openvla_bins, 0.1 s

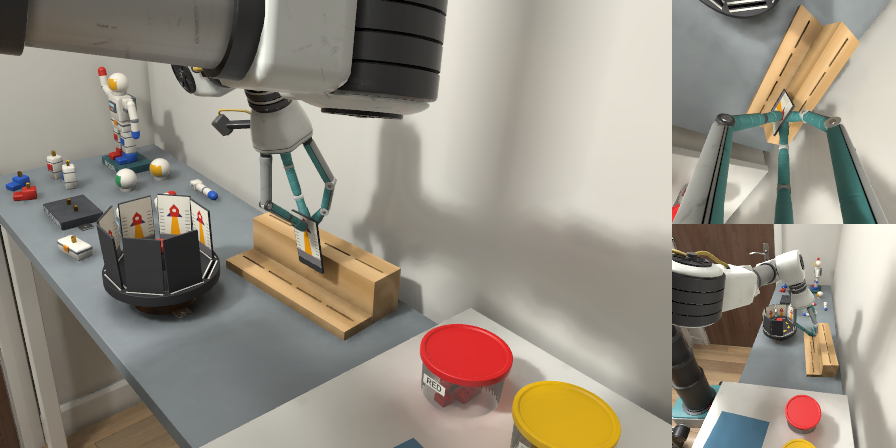R -43 -4 973, 19 75 64, 68 -57 47, 0, tips 0 -8 198, 3 2 200, -5 2 199. Base. Camera 583, 4 -89 -45

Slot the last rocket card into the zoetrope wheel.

114 123 126 132 142 144 25 128 128 128 128 128 128 128 128 128 128 128 128
